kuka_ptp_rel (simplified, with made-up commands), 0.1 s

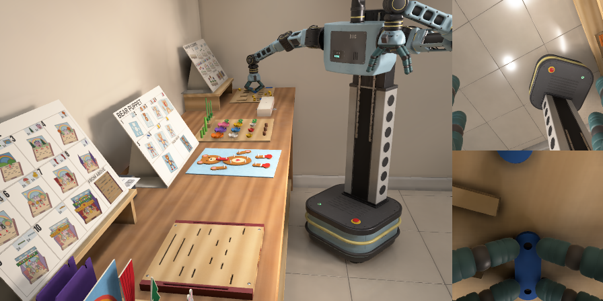R joints 100 111 -135 40 -64 65 -46, 39 -777 780, 0 0 -100, -87 49 0, 11, tips 19 -13 108, 19 14 108, -19 14 108, -19 -14 108. L joints 116 86 -86 121 -72 114 -37, 342 355 1086, 0 0 -100, 24 -97 0, 112, tips 19 66 131, 19 -66 131, -19 -66 131, -19 66 131. Torso joints 662. Base. Camera 1599 1116 1343, -53 -77 -37, -81 59 -7

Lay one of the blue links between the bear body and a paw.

R: PTP_REL {A1 -1.98, A2 0.46, A3 2.34, A4 1.09, A5 -0.42, A6 0.34, A7 0.50}
R: GRIP(0.0)
